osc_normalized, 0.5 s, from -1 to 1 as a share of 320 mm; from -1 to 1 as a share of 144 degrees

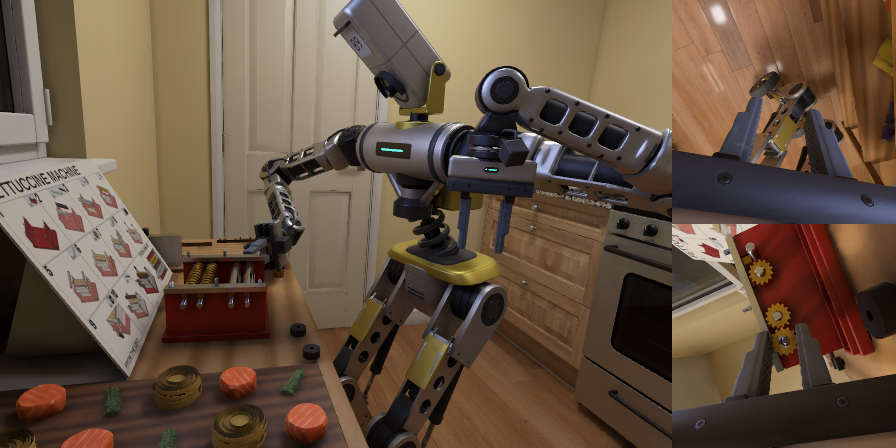R 409 -82 71, 75 65 -8, -16 7 -99, 23. L 220 340 197, 0 0 -100, 64 -77 0, 40. Base. Camera 709 703 341, -53 -82 -22, -84 54 5

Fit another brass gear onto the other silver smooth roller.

[0.026, 0.068, 0.002, 0.000, 0.000, 0.000, 1.00, 0.000, 0.000, 0.000, 0.000, 0.000, 0.000, 0.28, 0.000, 0.000, 0.000]
